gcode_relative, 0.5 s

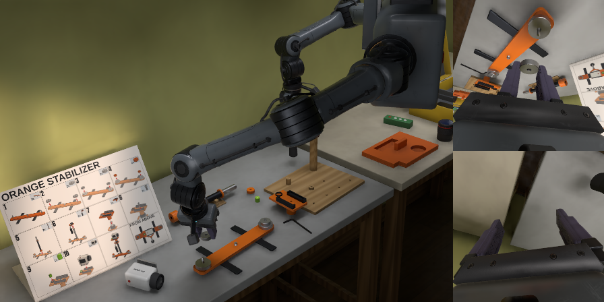R 395 -308 104, 0 0 -100, 0 100 0, 94. L 474 453 115, 1 -47 -88, 100 3 0, 31. Base. Camera -32 1708 1049, 29 -84 -46, -95 -30 -6

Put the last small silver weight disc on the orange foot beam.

T2 G91 G1 X7.0 Y15.3 Z-19.7 A-0.3 B0.0 C-0.5 S0.0
